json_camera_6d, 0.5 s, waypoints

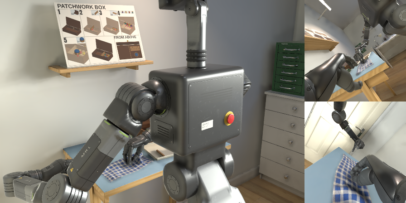R -105 276 1235, -37 93 -4, -72 -31 -62, 0, tips 15 41 124, 24 50 125, 6 50 125, -10 41 60, -21 40 55. L -301 300 1076, 61 50 61, -50 85 -18, 50, tips 15 -14 124, 24 -79 125, 6 -79 125, -10 -40 66, -22 -39 59. Base. Camera 604, -2 -97 -26
{"right": {"position": [-0.105, 0.276, 1.235], "rotation": [0.588, 0.198, -0.784, -0.721, -0.312, -0.619], "gripper": 0.000, "thumb": [0.015, 0.041, 0.124], "index": [0.024, 0.050, 0.125], "middle": [0.006, 0.050, 0.125], "ring": [-0.010, 0.041, 0.060], "little": [-0.021, 0.040, 0.055]}, "left": {"position": [-0.301, 0.300, 1.076], "rotation": [0.611, 0.194, -0.768, -0.500, 0.846, -0.184], "gripper": 0.050, "thumb": [0.015, -0.014, 0.124], "index": [0.024, -0.079, 0.125], "middle": [0.006, -0.079, 0.125], "ring": [-0.010, -0.040, 0.066], "little": [-0.022, -0.039, 0.059]}, "base": [0.000, 0.000, 0.000]}

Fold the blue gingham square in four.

{"right": {"position": [-0.108, 0.282, 1.234], "rotation": [0.588, 0.198, -0.784, -0.721, -0.311, -0.619], "gripper": 0.000, "thumb": [0.016, 0.055, 0.119], "index": [0.022, 0.041, 0.122], "middle": [0.005, 0.043, 0.122], "ring": [-0.010, 0.042, 0.059], "little": [-0.021, 0.041, 0.053]}, "left": {"position": [-0.301, 0.300, 1.076], "rotation": [0.611, 0.194, -0.768, -0.500, 0.846, -0.184], "gripper": 0.050, "thumb": [0.015, -0.014, 0.124], "index": [0.024, -0.079, 0.125], "middle": [0.006, -0.079, 0.125], "ring": [-0.010, -0.041, 0.066], "little": [-0.021, -0.039, 0.059]}, "base": [0.000, 0.000, 0.000]}
